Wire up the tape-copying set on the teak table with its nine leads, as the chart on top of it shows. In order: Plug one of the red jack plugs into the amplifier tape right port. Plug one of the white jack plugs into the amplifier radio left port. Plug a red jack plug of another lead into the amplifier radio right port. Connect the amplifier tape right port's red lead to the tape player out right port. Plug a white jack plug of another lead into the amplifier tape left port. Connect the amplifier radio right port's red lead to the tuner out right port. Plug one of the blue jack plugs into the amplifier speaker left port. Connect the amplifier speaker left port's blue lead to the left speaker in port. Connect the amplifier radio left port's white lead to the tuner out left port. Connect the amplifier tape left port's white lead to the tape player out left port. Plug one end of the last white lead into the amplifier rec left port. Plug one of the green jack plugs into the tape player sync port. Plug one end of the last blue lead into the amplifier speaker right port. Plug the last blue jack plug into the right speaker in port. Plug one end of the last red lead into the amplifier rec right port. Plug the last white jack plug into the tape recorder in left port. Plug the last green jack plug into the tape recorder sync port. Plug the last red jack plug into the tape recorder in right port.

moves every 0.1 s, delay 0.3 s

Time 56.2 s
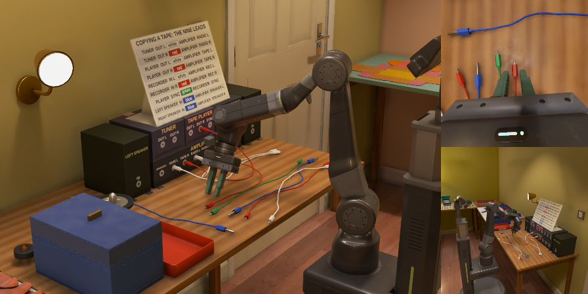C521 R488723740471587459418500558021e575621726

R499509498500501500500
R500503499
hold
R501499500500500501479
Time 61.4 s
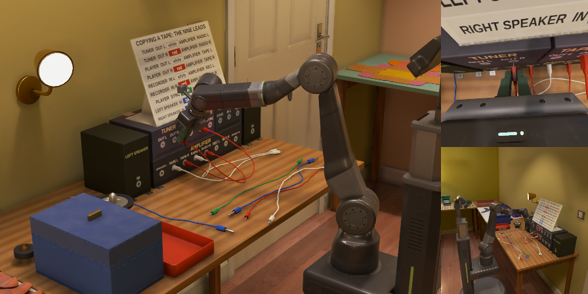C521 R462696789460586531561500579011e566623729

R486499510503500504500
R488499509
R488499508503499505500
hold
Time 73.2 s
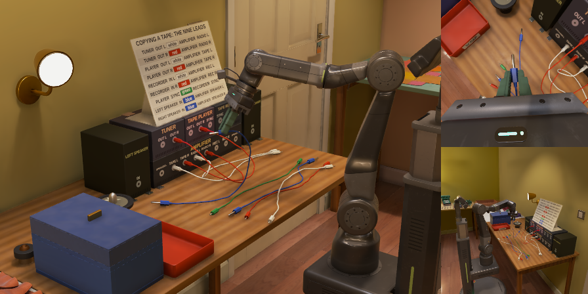C521 R496674746453588488476500597013e610619716

R473532514501519501500
R473533515500519501500
R473534516500519501500
R474535517500519501500
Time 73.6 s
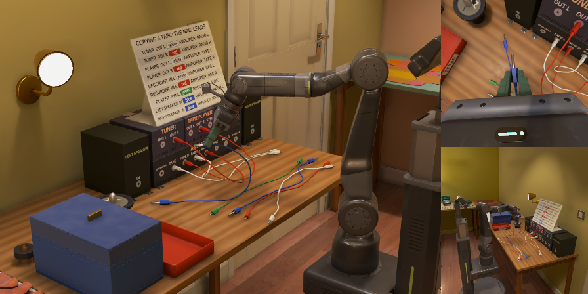C521 R484687752452587502505500600013e599618719

R474535518500519501500
R475536520500519501500
R475536522501519500500
R476534524501518500500
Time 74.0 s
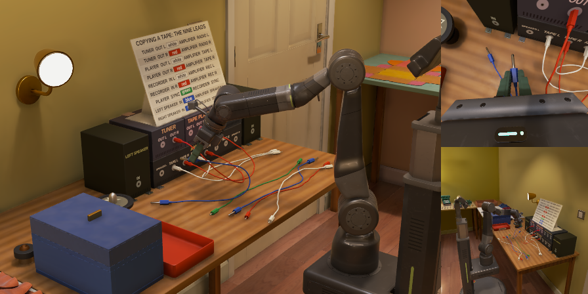C521 R472702759453587516532500595013e584619721

R480526520500514501500
R486517515500509501500
R494508508
hold
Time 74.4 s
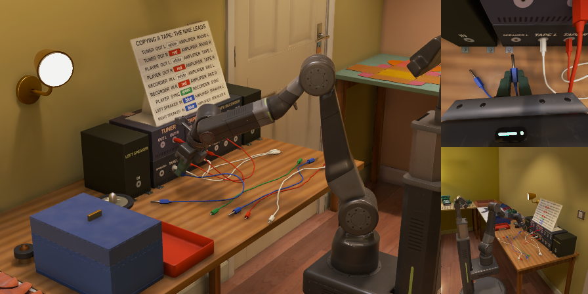C521 R461717768459587528556500583013e564623724

hold
hold
hold
R497498503
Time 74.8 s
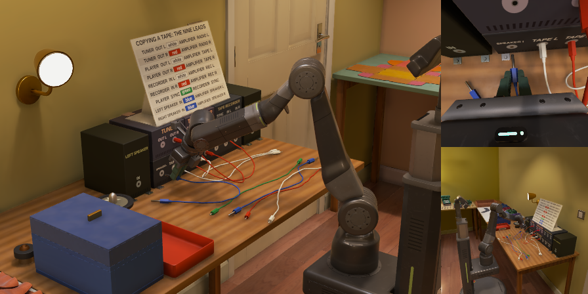C521 R458721771460587530560500580013e557626726

R492498507
R490499508499501499500
R491500508
R490499509500500500500
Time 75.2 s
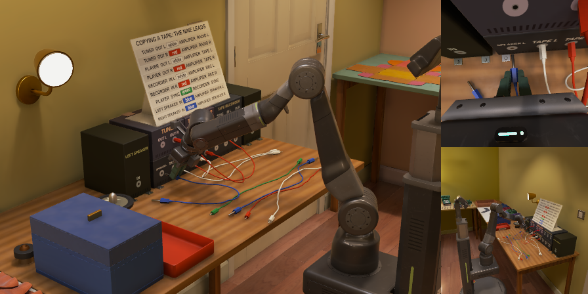C521 R457720772460587530560500580013e557626726

R488498510
R488498510501500502500
R487498510502500503500
R487498511503500504500
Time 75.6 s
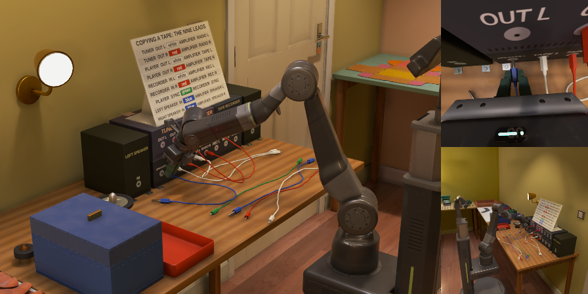C521 R453721775461587529561500579013e553628728

R484498513504500505500
R485498512
hold
hold
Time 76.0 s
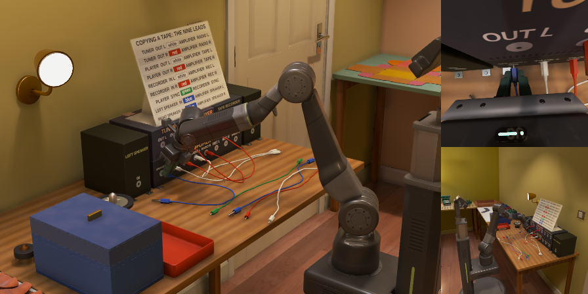C521 R450721777461587530561500579014e550630729

hold
R496498504501499502500
R500498502500499501510
R501498501
hold
